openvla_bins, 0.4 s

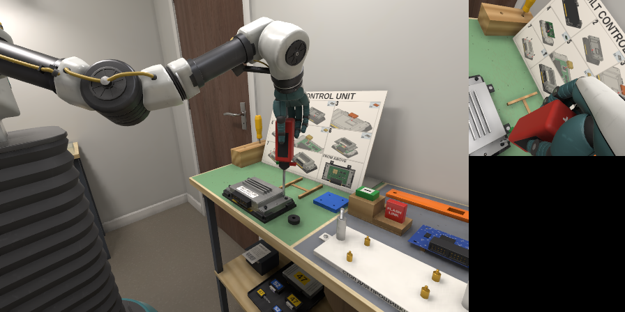R 129 -51 580, 8 95 31, 34 -32 88, 35, tips 20 21 124, 23 71 126, 3 71 126, -12 60 121, -28 65 109. Base. Camera 356, -9 -94 -32

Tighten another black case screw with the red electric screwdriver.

128 128 128 128 128 128 52 127 128 128 128 128 128 128 127 128 128 126 128 128 128 128 128 128 128
